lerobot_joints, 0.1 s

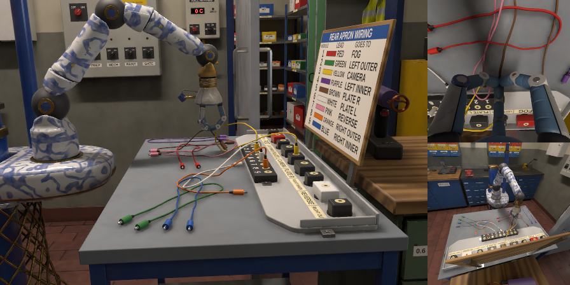R joints -3 31 10 90 -6 59 -43, 553 89 935, 0 0 -100, 54 84 0, 2, tips 0 -8 133, 8 5 133, -8 5 133. Torso joints 494. Base. Camera 518 -1267 1203, 3 97 -22, 100 -4 -3
{"j1.pos": -3.1, "j2.pos": 31.5, "j3.pos": 9.8, "j4.pos": 90.1, "j5.pos": -5.8, "j6.pos": 59.1, "j7.pos": -42.7, "grip.pos": 1, "thumb_x.pos": 0.0, "thumb_y.pos": -7.9, "thumb_z.pos": 133.0, "index_x.pos": 8.1, "index_y.pos": 5.2, "index_z.pos": 133.2, "middle_x.pos": -7.7, "middle_y.pos": 4.7, "middle_z.pos": 133.4, "t1.pos": 494.1, "forward.pos": 0.0, "left.pos": 0.0, "turn_left.pos": 0.0}

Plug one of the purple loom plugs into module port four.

{"j1.pos": -1.6, "j2.pos": 27.3, "j3.pos": 10.8, "j4.pos": 96.6, "j5.pos": -5.8, "j6.pos": 57.0, "j7.pos": -46.4, "grip.pos": 0, "thumb_x.pos": 0.0, "thumb_y.pos": -3.4, "thumb_z.pos": 129.7, "index_x.pos": 1.5, "index_y.pos": 1.0, "index_z.pos": 128.7, "middle_x.pos": -2.1, "middle_y.pos": 0.7, "middle_z.pos": 128.8, "t1.pos": 494.1, "forward.pos": 0.0, "left.pos": 0.0, "turn_left.pos": 0.0}
